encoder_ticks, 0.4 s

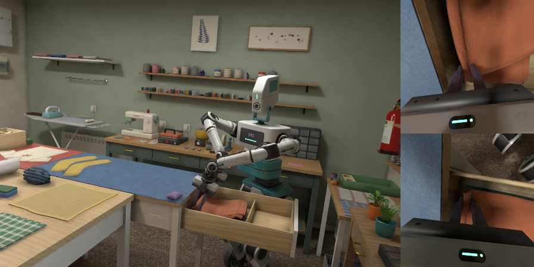R joints 109 -5 -130 91 -78 63 52, 441 -27 66, 15 -22 -96, -55 79 -27, 24. L joints 92 19 -113 65 105 -56 -103, 606 90 65, 15 -21 -97, -55 79 -26, 24. Torso joints 300. Base. Camera 1480 1231 724, -59 -79 -17, -81 59 8
3288,1996,571,3086,1160,2761,2637,24,3091,2268,760,2789,3244,1416,873,24,300,0,0,2048

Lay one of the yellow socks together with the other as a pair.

3318,1986,583,3095,1169,2791,2646,24,3110,2298,776,2831,3238,1425,885,24,300,0,0,2048
